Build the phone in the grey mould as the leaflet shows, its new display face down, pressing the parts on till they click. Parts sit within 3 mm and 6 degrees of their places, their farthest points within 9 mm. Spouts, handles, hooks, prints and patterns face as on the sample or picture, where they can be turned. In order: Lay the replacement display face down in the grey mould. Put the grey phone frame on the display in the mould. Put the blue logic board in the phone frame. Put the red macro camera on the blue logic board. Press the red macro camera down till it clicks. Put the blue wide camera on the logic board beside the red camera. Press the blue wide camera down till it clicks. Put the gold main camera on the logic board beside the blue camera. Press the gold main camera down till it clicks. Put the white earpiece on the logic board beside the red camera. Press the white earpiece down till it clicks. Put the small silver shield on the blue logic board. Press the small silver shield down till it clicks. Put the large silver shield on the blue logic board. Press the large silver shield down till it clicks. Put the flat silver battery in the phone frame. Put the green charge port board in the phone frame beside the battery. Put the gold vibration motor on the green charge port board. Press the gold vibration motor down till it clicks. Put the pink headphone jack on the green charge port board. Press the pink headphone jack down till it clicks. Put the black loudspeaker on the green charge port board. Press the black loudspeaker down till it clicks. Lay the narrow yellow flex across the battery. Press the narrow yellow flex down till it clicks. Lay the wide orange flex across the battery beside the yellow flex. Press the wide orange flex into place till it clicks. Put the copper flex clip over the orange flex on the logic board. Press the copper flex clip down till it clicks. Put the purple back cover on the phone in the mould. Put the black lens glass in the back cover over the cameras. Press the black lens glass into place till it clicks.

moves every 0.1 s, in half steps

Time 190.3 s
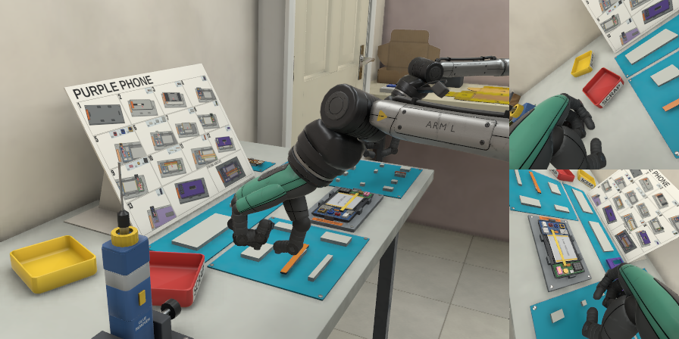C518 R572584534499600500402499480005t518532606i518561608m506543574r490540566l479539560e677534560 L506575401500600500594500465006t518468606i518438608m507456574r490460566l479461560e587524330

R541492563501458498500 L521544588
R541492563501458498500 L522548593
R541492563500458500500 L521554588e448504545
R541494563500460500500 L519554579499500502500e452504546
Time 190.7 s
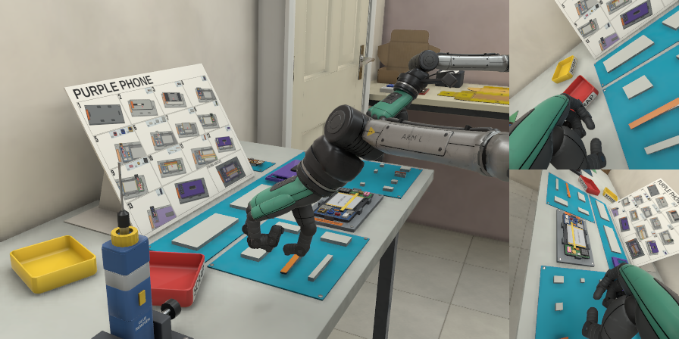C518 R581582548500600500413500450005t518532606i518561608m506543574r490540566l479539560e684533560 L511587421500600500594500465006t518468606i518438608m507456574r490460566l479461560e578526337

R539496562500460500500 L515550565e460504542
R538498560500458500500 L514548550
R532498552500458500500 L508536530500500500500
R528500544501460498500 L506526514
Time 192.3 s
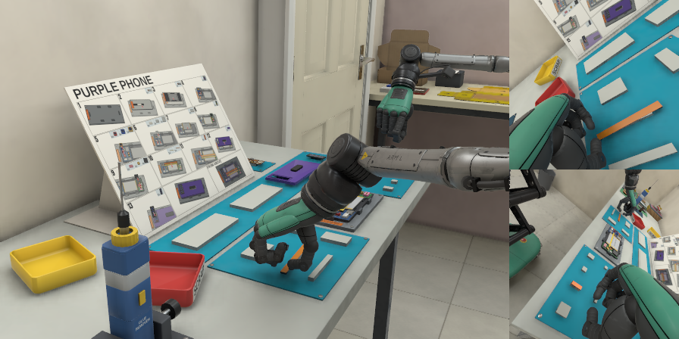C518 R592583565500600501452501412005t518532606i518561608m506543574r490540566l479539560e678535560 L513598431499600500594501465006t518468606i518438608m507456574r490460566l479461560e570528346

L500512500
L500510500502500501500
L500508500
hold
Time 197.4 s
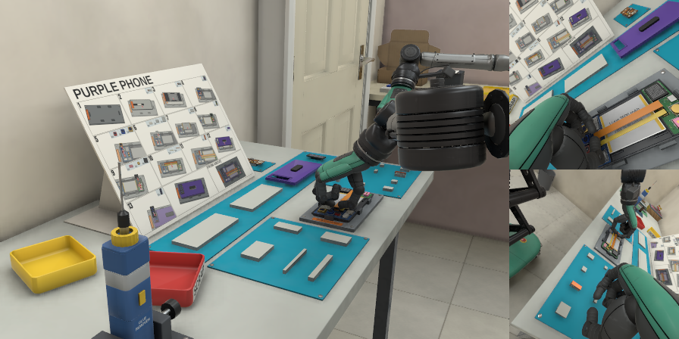C518 R592583565500600501452501412005t518532606i518561608m506543574r490540566l479539560e678534560 L542597491499600502592501461000t517465606i519445608m507456568r490459561l479460556e555533396

hold
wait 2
L500500500
L500502500
hold
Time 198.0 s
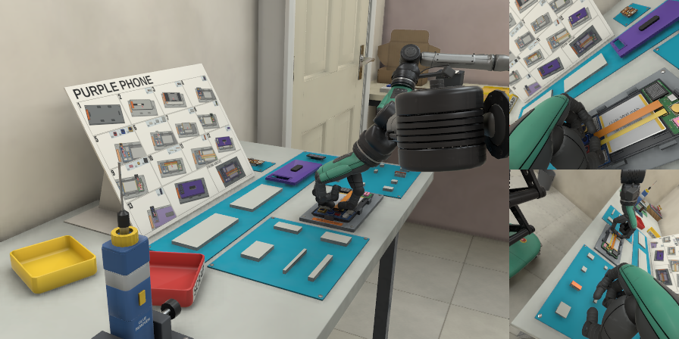C518 R592583565500600501452501412005t518532606i518561608m506543574r490540566l479539560e678534560 L542598491499600502592501461000t517465606i519445608m507456568r490459561l479460556e555533396

hold
Lt500498500
Lt500499500i500501500
Lt500501500i500499500
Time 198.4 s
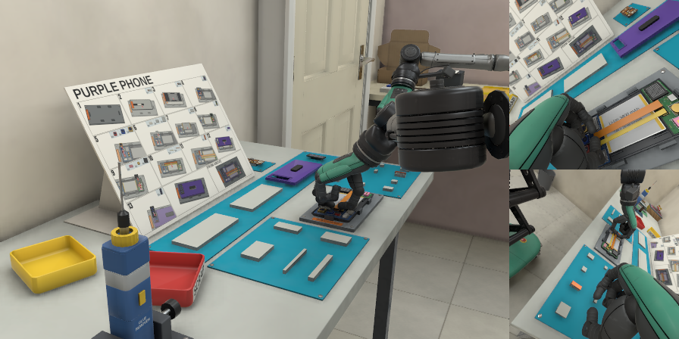C518 R592583565500600501452501412005t518532606i518561608m506543574r490540566l479539560e678534560 L542598491499600502592501461000t517465607i519445608m507456568r490459561l479460556e555533396

Lt500502500i500498500
Lt500503500i500497500
Lt500503500i499497500
Lt500503500i499497500
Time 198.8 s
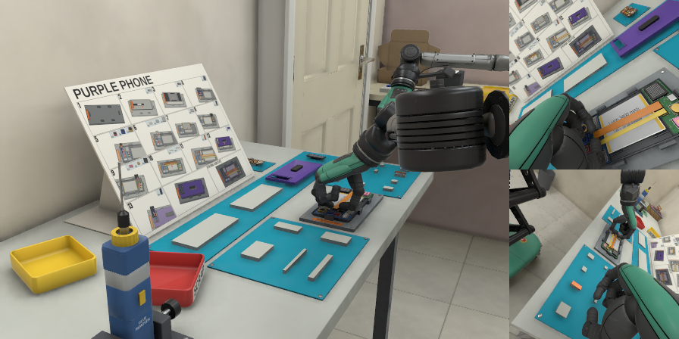C518 R592583566500600501452501412005t518532606i518562608m506543574r490540566l479539560e678534560 L542598491499600502592501461004t517468606i518442608m507456568r490459561l479460556e555533396

hold
Li500499500
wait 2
L501496498
L500494500
L501492503t500499500i500498500m500500501r500500501l500500501
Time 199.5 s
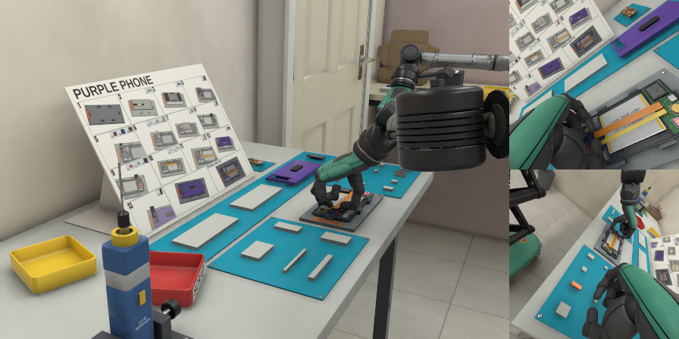C518 R592583565500600501452501412005t518532606i518561608m506543574r490540566l479539560e678534560 L542597491499600502592501461006t517469606i518441608m507456568r490459561l479460556e555533396

L505492506498500499500t500498500i500503500m499500506r500501505l500501504
L510490516t500495500i500505500
L515492526t500495500
L520494538499502502500i501505500
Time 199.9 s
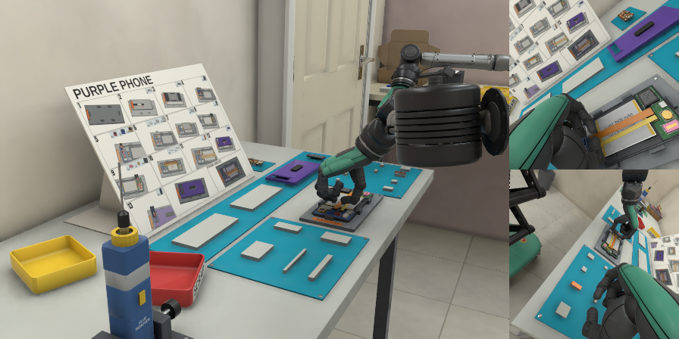C518 R592583565500600501452501412005t518532606i518561608m506543574r490540566l479539560e678534560 L544596495500600501592501461000t517465606i519444608m506456574r490460566l478461559e555532400

L523498541t500497500i501505499
L520500536500502500500
L517504526t500498500
L510504516t500497500
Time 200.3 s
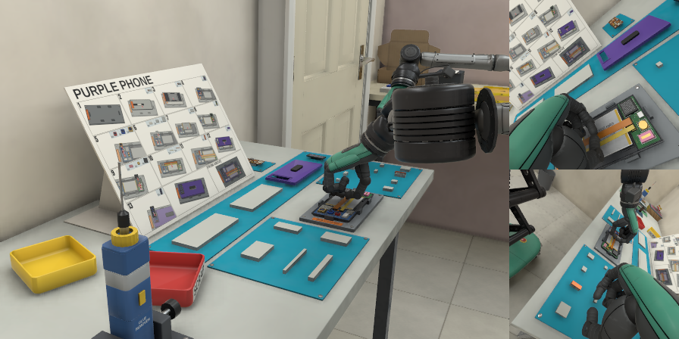C518 R592583566500600501452501412005t518532606i518561608m506543574r490540566l479539560e678534560 L548596501500600501592501460000t517462607i519448608m506456574r490460566l478461560e557534407

L504502508t500496500i500501500
L501500503t500495500
Lt500499499
Lt500498498i500503498m500500498r500499498l500500498
Lt501498498m500500497r500500497
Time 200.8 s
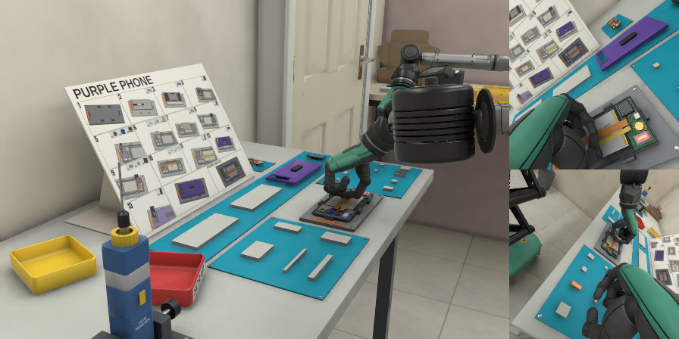C518 R592583566500600501452501412005t518532606i518561608m506543574r490540566l479539560e678534560 L548596502499600501592501460000t517460606i519448608m506456573r490460565l478461559e557534408

Lm500500497l501500497
L496498492m500500497r500500497
L489496482498502499500m500500497l501499498e495490482
L480496469498504499500e492488466
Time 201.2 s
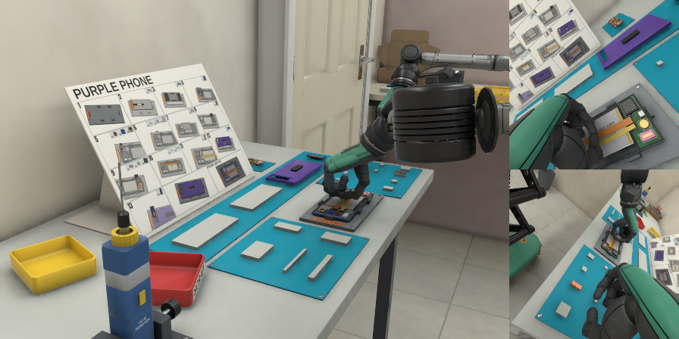C518 R592583566500600501452501412005t518532606i518561608m506543574r490540566l479539560e678533560 L547596500500600500591500459000t517460606i519449607m506456569r490460562l479460556e557533406

L474500456500506500500r499499499l500499499e491490453
L474504454
L480504464500504500500t500498499r500499499
L489506480
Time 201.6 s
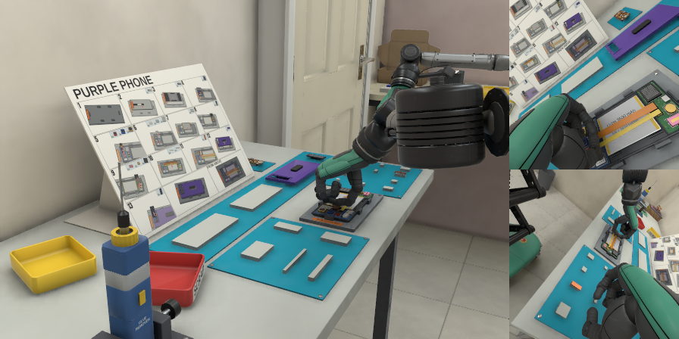C518 R592583565500600501452501412005t518532606i518562608m506543574r490540566l479539560e678533560 L542597492500600500590501457000t517460606i519449607m506456569r490459561l479460555e555532397

L496506492
L498506499
L500506500
Lt501499499
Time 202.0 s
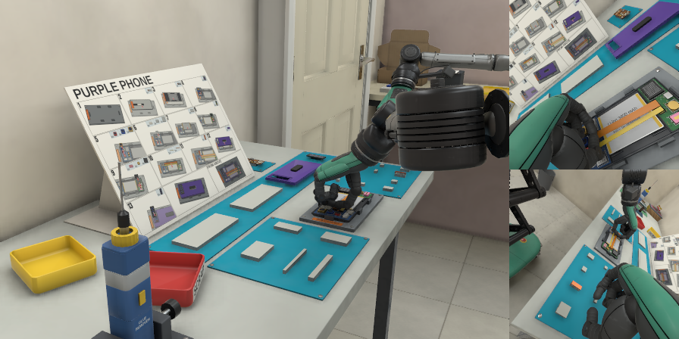C518 R592583565500600501452501412005t518532606i518562608m506543574r490540566l479539560e678533560 L542598492499600500590501456000t517460606i519449607m506456569r490459561l479460555e555533396

L503504499t501496497i501504498
L503506499500498500500t501493496i501507496m500500498r499500498l500500498
L504506499t501492496m500500497r499500497
L507504498498496499500i501507497
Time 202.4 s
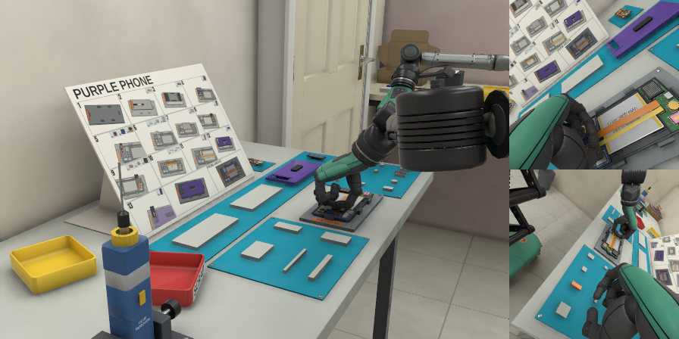C518 R592583565500600501452501412005t518532606i518561608m506543574r490540566l479539560e678533560 L542598492499600501590501457000t517460605i519449607m506456566r490459559l478459553e555533397

L508504496498496499500m500500497r500499498l500499498
L507504498500496500500r500499498
Lm500499498l500499498
L504502499m500499498r500499498
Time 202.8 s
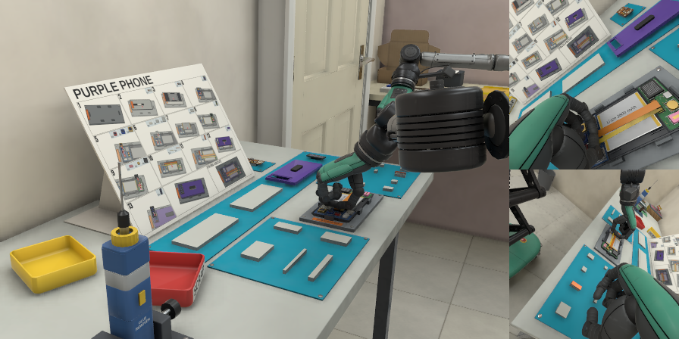C518 R592583565500600501452501412005t518532606i518561608m506543574r490540566l479539560e678533560 L543598491499600501591501459000t517459606i521450607m506456564r490458557l478458551e555533397

L503500499
L502496501
L500492500
L504490508
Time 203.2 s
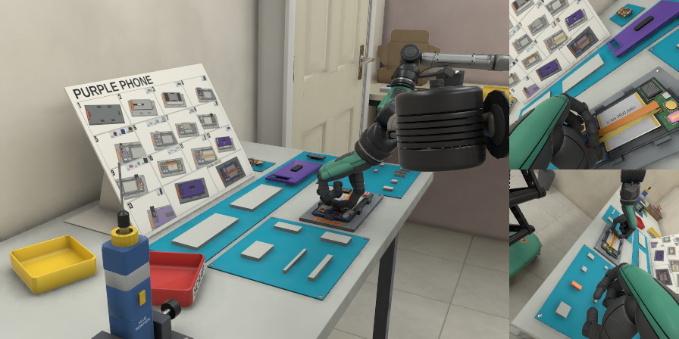C518 R592583566500600501452501412005t518532606i518561608m506543574r490540566l479539560e678533560 L543597491499600500591501459000t517460606i521450607m506455563r490457556l478458551e555533397

L509490518t501492496
L517492533
L522496544
L521500546e508498549
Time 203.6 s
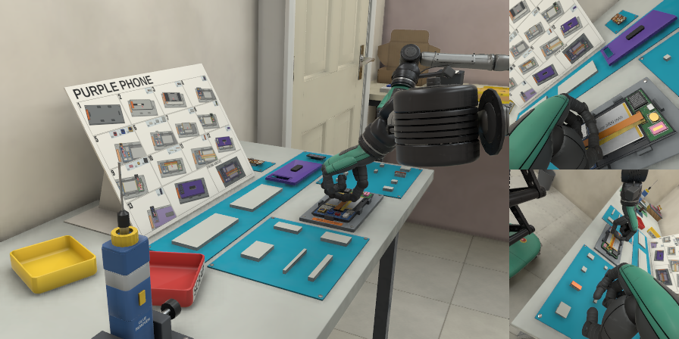C518 R592583565500600501452501412005t518532606i518561608m506543574r490540566l479539560e678533560 L547596498500600500591500459000t517459606i521450607m506455563r490457556l478458551e556533403

L517502534t500497498i499503498m500499498r500499499l500499499
L509502519t500499499i499501499m500500501r500500501l501500501
L504502508i500500499m500501503r500501502l501501502
Lm500501505r500501504l501502503
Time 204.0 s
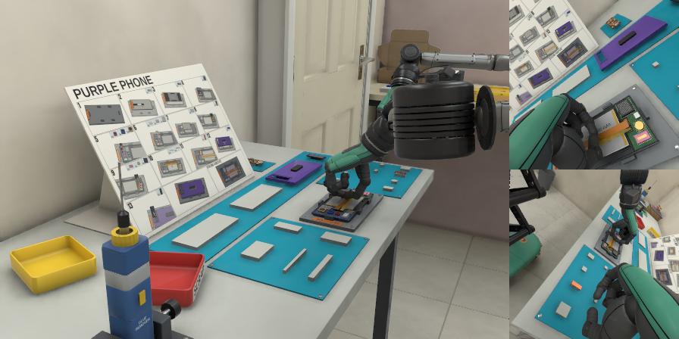C518 R592583565500600501452501412005t518532606i518562608m506543574r490540566l479539560e678533560 L548597502499600500591501459000t517460606i520449607m506456564r490458557l478459552e557533408

Lm500501504r500501503l501501503
hold
L502498501r500500501l500500501
L507496511m500500501r500500501
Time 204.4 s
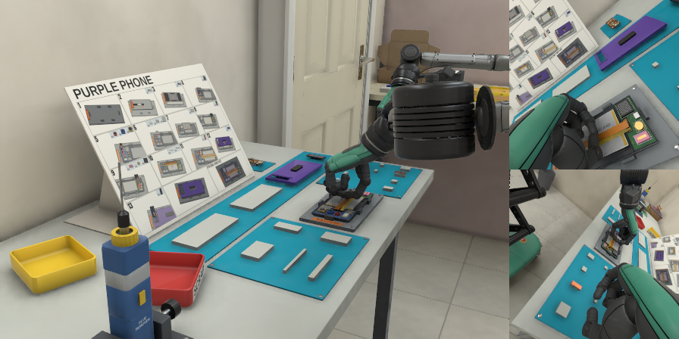C518 R592583566500600501452501412005t518532606i518561608m506543574r490540566l479539560e678533560 L548597502499600500591501459000t517460606i520449607m506456567r490458560l479459554e557533408

L516496524
L524498537500502500500
L531500543500504500500
L526502537500504500500
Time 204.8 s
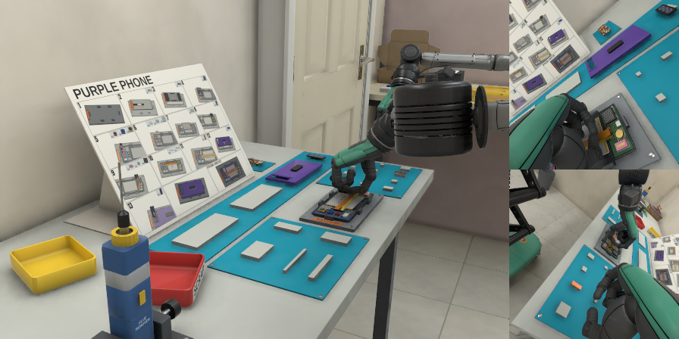C518 R592583566500600501452501412005t518532606i518561608m506543574r490540566l479539560e678533560 L553596510500600500591500458000t517460606i520449607m506456568r490458560l478459554e559534414

L518504524500504500500
L507506511
L503506503
L500506500
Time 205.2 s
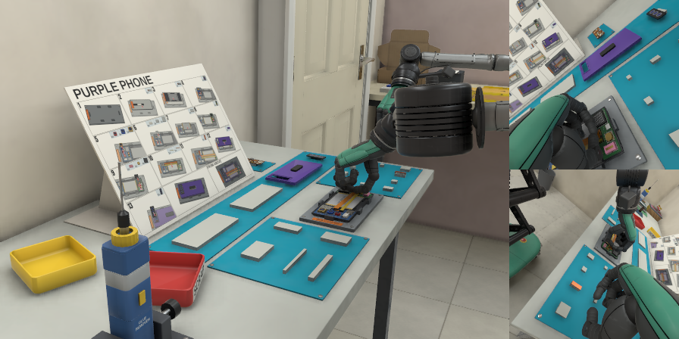C518 R592583565500600501452501412005t518532606i518561608m506543574r490540566l479539560e678533560 L555597512500600500590500457000t517460606i520448607m506456568r490458560l478459554e560535417

L500506500t501496498i500504498
L500506500t502493496i501507496m500500499r500500499l501500499
L497508501500498500500m500500497r500499497l500499498
Lt502492497i500507497
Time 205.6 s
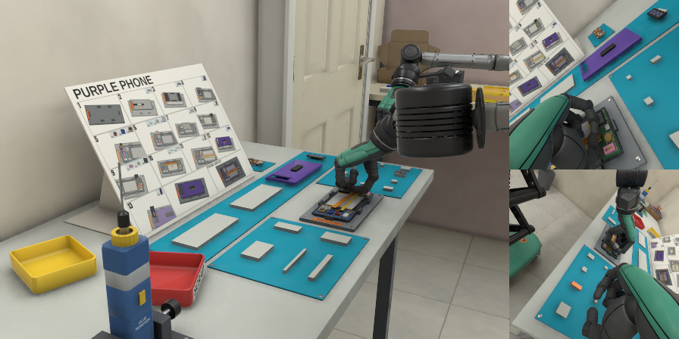C518 R592583565500600501452501412005t518532606i518562608m506543574r490540566l479539560e678533560 L555598512500600500590501457000t517459605i523451606m506456567r490458559l479459553e561535418

L495506503500496500500m500500497r500499497l500499498
L492506504500496500500m500499498
L492508504500496500500l500500499
Lm500499499
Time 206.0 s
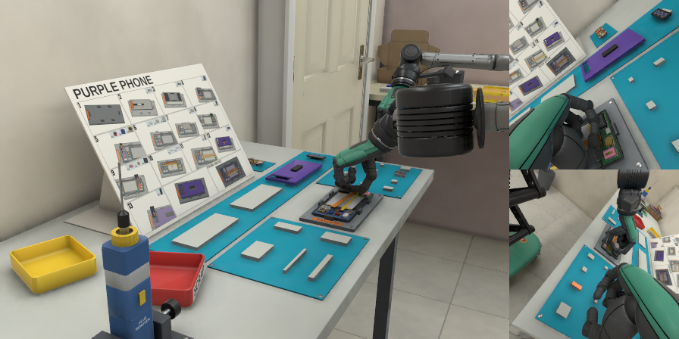C518 R592583565500600501452501412005t518532606i518561608m506543574r490540566l479539560e678533560 L554597513500600501591501459000t517459605i523451606m506455563r490457556l478458551e561535419

hold
L498504499
L498502499e499492502
L498498499
L497494497t501497499i497501500m500499498r499499498l500499498
